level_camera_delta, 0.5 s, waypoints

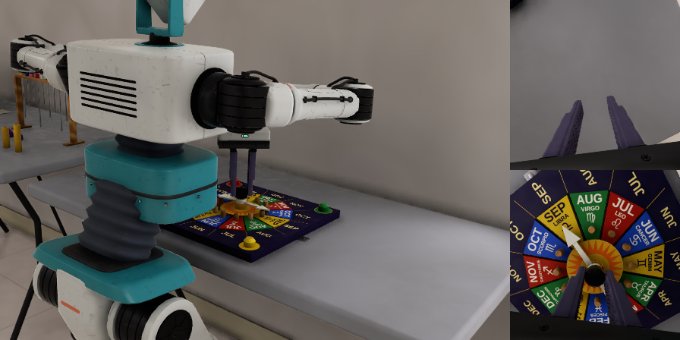R -17 495 1444, -1 100 0, -99 -1 -15, 31. L -339 460 1729, 0 100 0, -88 -1 -48, 40. Base. Camera 573, 1 29 96, 100 -4 0

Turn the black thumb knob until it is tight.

R500500500500589500470 L500501500499499499500 B500500500
